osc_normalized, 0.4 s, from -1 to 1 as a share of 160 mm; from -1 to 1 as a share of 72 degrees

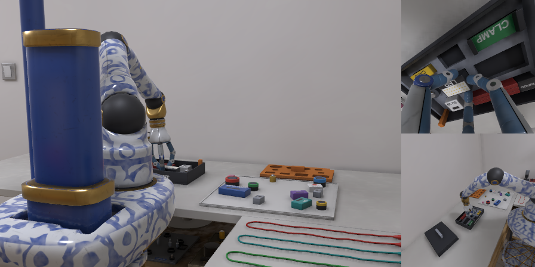R 567 130 40, -1 -9 -100, 88 47 -5, 28, tips 0 -30 146, 5 3 145, -27 16 146. Base. Camera -862 -522 401, 93 32 -15, 33 -95 -1

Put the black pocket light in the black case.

[0.004, 0.001, -0.020, 0.000, 0.000, 0.000, 0.81, 0.000, 0.000, 0.004, 0.004, 0.006, 0.006, -0.009, -0.001, 0.004, 0.000, 0.000, 0.000]
